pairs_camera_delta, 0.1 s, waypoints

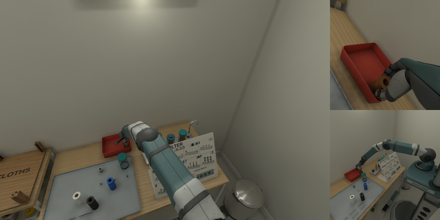R -291 237 1075, 2 79 61, -56 -50 66, 35, tips 14 22 125, 22 73 125, 4 72 125. Base. Camera 940, 0 -78 -62

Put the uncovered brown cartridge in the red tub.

position x=+0 y=-13 z=-11 rotation rx=+0.3 ry=+0.2 rz=+0.1 grip=+15 thumb thumb_x=+0 thumb_y=-8 thumb_z=+0 index index_x=+0 index_y=+7 index_z=+0 middle middle_x=+0 middle_y=+8 middle_z=+0 | base forward=+0 left=+0 turn_left=+0.0
